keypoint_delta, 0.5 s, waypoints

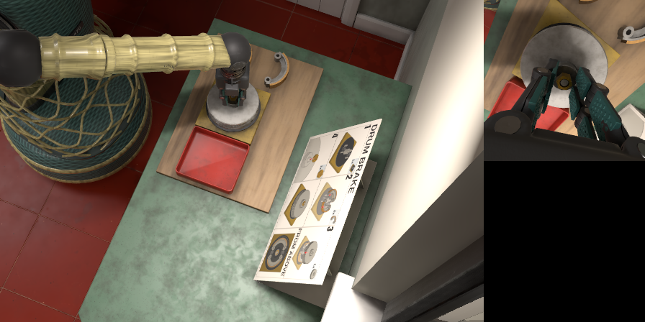R -9 1640 772, 0 100 0, 100 0 -4, 27. Camera 1766, 1 94 34, 100 -1 0

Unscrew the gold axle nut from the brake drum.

R500500500527500494473500504
